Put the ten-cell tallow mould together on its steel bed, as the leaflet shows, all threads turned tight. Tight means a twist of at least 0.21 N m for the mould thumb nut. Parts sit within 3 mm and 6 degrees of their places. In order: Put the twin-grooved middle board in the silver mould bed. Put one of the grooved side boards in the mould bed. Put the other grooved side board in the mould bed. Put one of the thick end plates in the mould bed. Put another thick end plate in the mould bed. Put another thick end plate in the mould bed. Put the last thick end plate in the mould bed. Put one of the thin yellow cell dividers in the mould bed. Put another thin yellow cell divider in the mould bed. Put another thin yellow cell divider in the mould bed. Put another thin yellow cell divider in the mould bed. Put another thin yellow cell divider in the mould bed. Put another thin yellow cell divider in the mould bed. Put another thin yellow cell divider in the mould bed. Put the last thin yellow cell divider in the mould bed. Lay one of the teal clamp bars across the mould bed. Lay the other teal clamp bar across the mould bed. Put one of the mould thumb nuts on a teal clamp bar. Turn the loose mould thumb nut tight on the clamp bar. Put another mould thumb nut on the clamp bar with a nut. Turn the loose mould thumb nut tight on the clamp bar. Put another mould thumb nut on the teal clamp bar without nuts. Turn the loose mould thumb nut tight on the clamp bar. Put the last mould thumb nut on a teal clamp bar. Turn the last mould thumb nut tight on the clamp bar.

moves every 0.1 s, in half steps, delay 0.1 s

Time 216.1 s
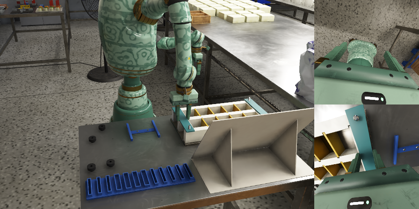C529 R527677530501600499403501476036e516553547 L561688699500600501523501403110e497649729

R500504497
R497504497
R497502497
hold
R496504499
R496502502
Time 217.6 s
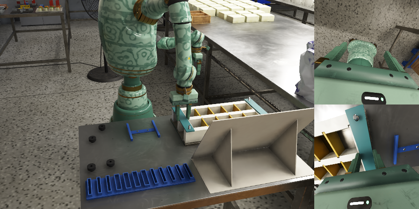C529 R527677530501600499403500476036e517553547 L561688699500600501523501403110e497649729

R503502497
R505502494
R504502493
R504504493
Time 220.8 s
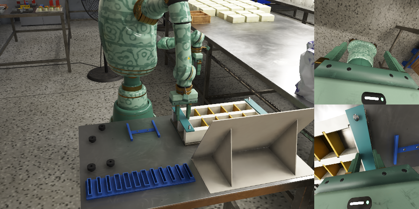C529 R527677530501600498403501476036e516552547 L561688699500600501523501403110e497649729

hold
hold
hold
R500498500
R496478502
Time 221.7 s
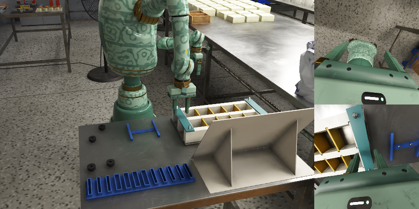C529 R523670533501600498404501474043e514545550 L561689699500600501523501403110e497649729

R407496573502468501500
R401500579502462501500
R401500579502458501500
R398500576502454501500
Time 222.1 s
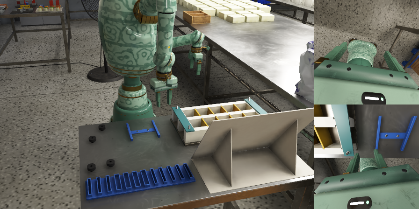C529 R503668548501600499413500451043e505541549 L561689699500600501523501403110e497649729

R395498571502448501500
R388498549502442501500
R381500522500440500500e492548475
R381500488500444500500
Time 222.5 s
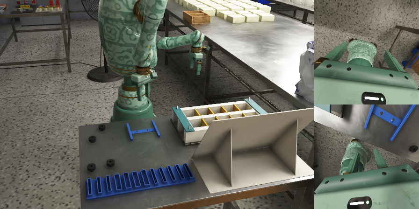C529 R480668562501600500439500421043e500546545 L561689699500600501523501403110e497649729

R386500455500450503500e507560480
R395500432500456503500e525574480
R408498419500462503500e527586484
R424504422499464502500e512586486
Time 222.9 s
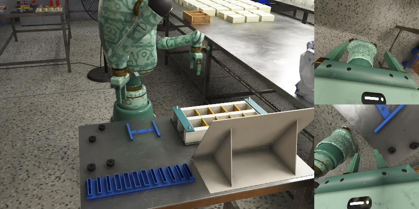C529 R455668554501600500474501403043e502560540 L561688699500600501523501403110e497649729

R436512433499466502500e499584489
R450524444497480500500e488574492
R461538456497494500500
R475550468
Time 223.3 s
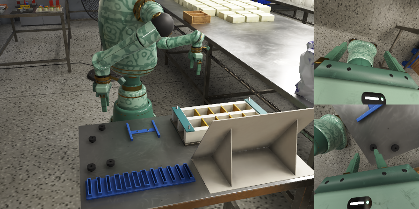C529 R441671540501600501497501400043e502578538 L561689699500600501523501403110e497649729

R486558480
R493554489
R500540494
R501522498
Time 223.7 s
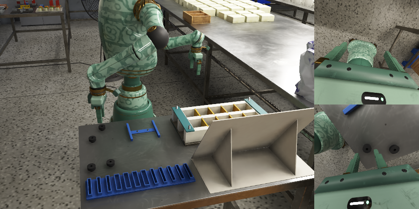C529 R436682535501600501498501400043e498590538 L561688699500600501523501403110e497649729

hold
hold
R501500498
hold
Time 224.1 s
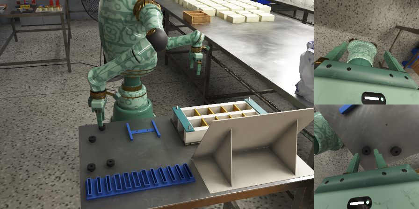C529 R437685535500600500497500400043e498592538 L561688699500600501523501403110e497649729

hold
hold
R499518502
R499536502e490518502
R500538500e490516502
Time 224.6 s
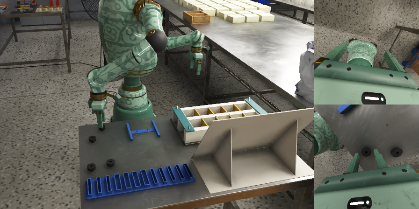C529 R437688535501600500497500400043e497593538 L561689699500600501523501403110e497649729

R500530500
R502518501
R499504502499500502460
R497498500499500502460
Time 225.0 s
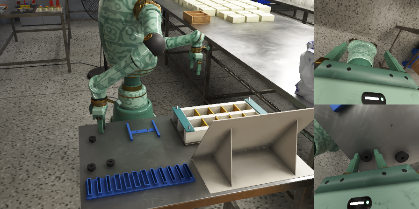C529 R437694535500600500497500400040e495596539 L561689699500600501523501403110e497649729

R500498500500500500469
R500500500
R500496500
R500474500
R498448499
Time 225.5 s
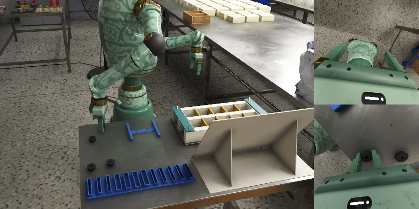C529 R437692535500600500497500400030e495596539 L561688699500600501523501403110e497649729

R500426500
R502416501
R506412500
R517416499501496498500
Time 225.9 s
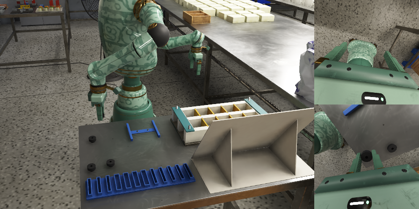C529 R437676535500600500497500400030e499586538 L561688699500600501523501403110e497649729

R546440495501476498500
R577468492500452500500
R593488492502436501500
R597496491503430500500
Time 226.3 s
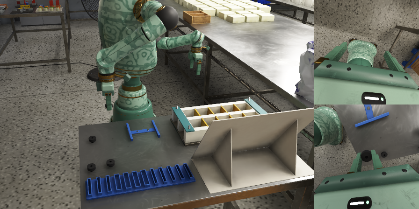C529 R450665534500600499523499403028e507571540 L561688699500600501523501403110e497649729

R593498492501428498500
R588500496500428500500
R581500501500428500500
R577500505501428498500
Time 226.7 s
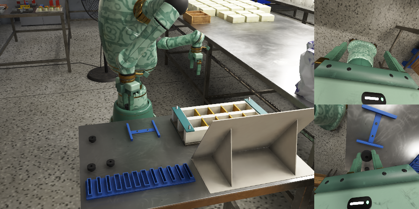C529 R470665533499600500571500429029e516558545 L561688699500600501523501403110e497649729

R577500511501426498500
R578498514500426500500
R577498521500428500500
R576500525501428498500
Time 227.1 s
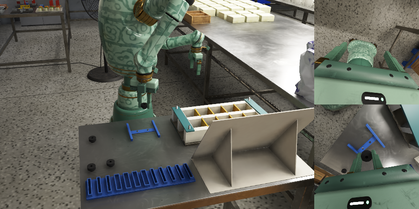C529 R487665535499600499598501479029e524551552 L561688699500600501523501403110e497649729

R576500531501428498500
R580498536500428500500
R587498543500428500500
R589500547503430500500e551486551
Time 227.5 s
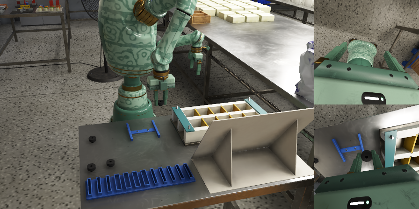C529 R505665543499600499594501534029e531546559 L561688699500600501523501403110e497649729

R577500542503442500500e544492548
R561504533501456498500e521490528
R537516521501476498500e500500500
R516524509e496510486
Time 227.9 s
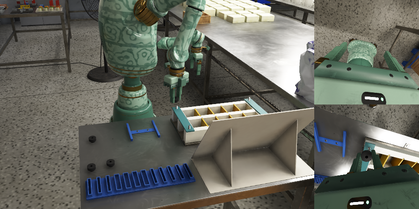C529 R521666551499600500573500568029e539543569 L561689699500600501523501403110e497649729

R504516501e499512489
R500504500e500504497
hold
hold
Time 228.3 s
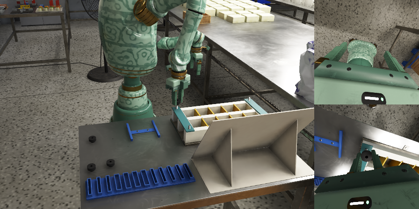C529 R522669552500600501572500569029e539545567 L561689699500600501523501403110e497649729

hold
hold
hold
R499500502
R497504500
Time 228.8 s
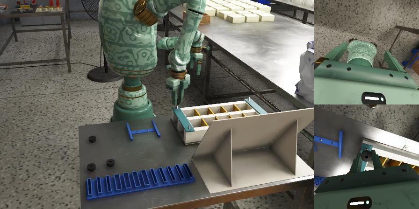C529 R522669552500600501573500569029e539545567 L561689699500600501523501403110e497649729

R497508500
R497510500
R499510502498500499500
R499510502
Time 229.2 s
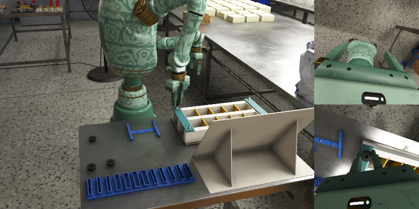C529 R521671552500600501573500569029e539547566 L561688699500600501523501403110e497649729

R499508502
R500508500
R500508500
R500508500
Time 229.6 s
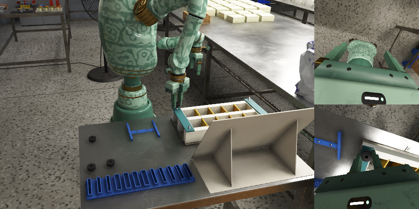C529 R521673552500600500573500569029e540549565 L561688699500600501523501403110e497649729

R499508502
R497506500
hold
hold
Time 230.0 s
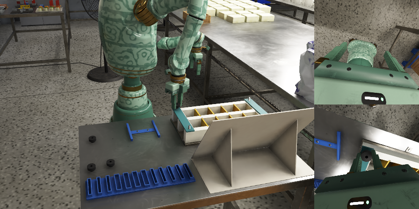C529 R521674552500600500572500569029e541551565 L561689699500600501523501403110e497649729

R500500500
hold
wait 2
R498502499500522500500
R498506499500550500500
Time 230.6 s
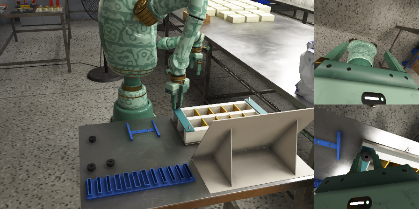C529 R521674552500600500574500567029e541551565 L561689699500600501523501403110e497649729

R498506499500578500500
R498506499500598500500
R498506499500608500500
R500506497500610500500
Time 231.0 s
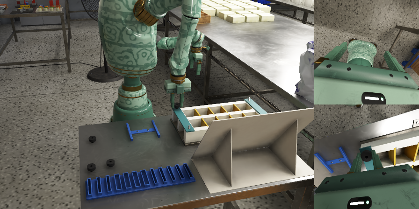C529 R522674552500600500599500511029e533548559 L561689699500600501523501403110e497649729

R500506497500608500500
R500506497500610500500
R498506499500610500500
R498506499500608500500
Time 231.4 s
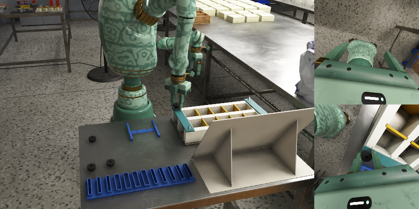C529 R522674552500600500575500433029e526547555 L561689699500600501523501403110e497649729

R498506499502608501500
R498506499502610501500
R498506499500610500500
R498506499500610500500
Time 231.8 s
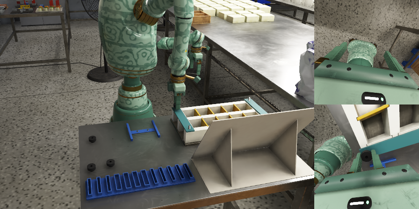C529 R522674552500600500501500400029e523547553 L561689699500600501523501403110e497649729

R498506499502610501500
R500506500502610501500
R500506500502610501500
R500508500502608501500
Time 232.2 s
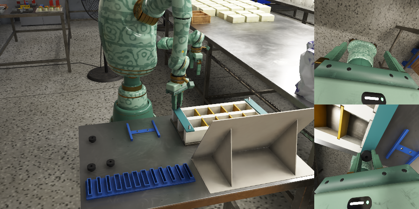C529 R522674551500600500427500432029e520547552 L561688699500600501523501403110e497649729

R500508500500608500500
R500508500500610500500
R500508500502610501500
R500508500502608501500
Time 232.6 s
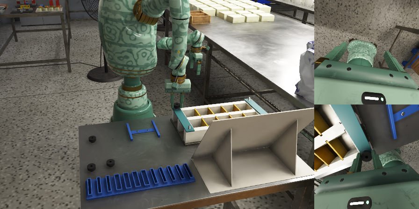C529 R521674551500600500400500509029e518547550 L561688699500600501523501403110e497649729

R502508501502608501500
R502508501502610501500
R503508500501610498500
R501508498501610498500
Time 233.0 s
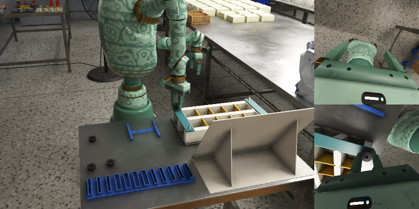C529 R521674551500600500439500579029e514547549 L561688699500600501523501403110e497649729

R501508498502608501500
R503508500502604501500
R503508500501586498500
R501508498501562498500
